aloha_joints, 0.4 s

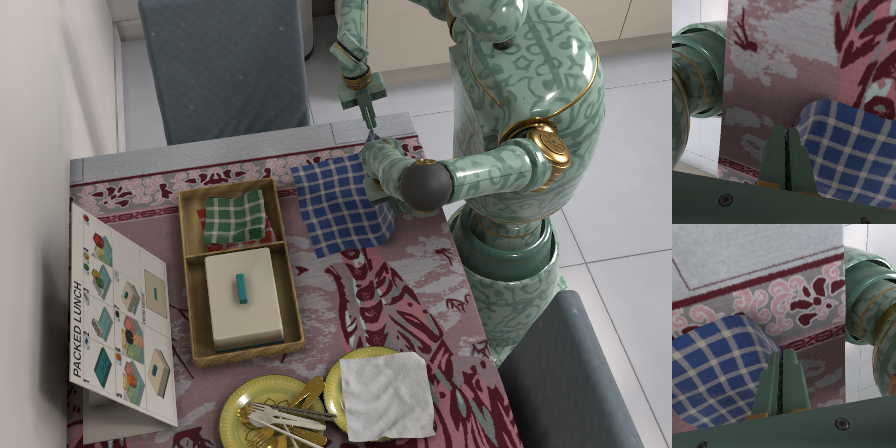R joints 92 57 -92 133 123 -92 13, 334 -171 126, -21 22 -95, -98 0 22, 2. L joints 129 26 -132 129 -84 56 -22, 332 105 124, -22 -10 -97, 98 0 -22, 2. Torso joints 252. Base. Camera 675 1277 1629, -10 -61 -79, -98 19 -1
[2.254, 0.453, -2.297, 2.249, -1.472, 0.969, -0.389, 0.02, 1.608, 0.998, -1.605, 2.320, 2.139, -1.611, 0.222, 0.01, 0.252, 0.000, 0.000, 0.000]

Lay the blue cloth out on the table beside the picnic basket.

[2.176, 0.438, -2.289, 2.042, -1.381, 1.066, -0.625, 0.00, 1.587, 0.914, -1.598, 2.090, 2.209, -1.645, 0.093, 0.00, 0.252, 0.000, 0.000, 0.000]
